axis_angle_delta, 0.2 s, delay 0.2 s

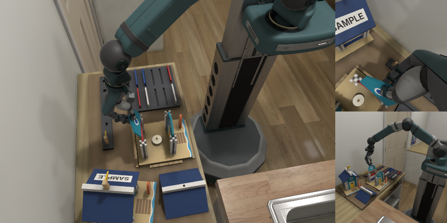R 284 -573 1066, 7 49 -87, -2 -87 -49, 3, tips 16 37 124, 22 55 126, 4 54 125. Base. Camera 725 -543 1741, -54 11 -83, 19 98 1

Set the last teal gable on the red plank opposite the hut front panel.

position: -0.2 0.0 0.1; rotation: -0.06 -0.97 -0.24 0.1; gripper: 0.0; thumb: 0.1 0.4 -0.1; index: 0.0 -0.3 -0.1; middle: 0.0 -0.1 0.0
base: 0.9 0.0 0.0
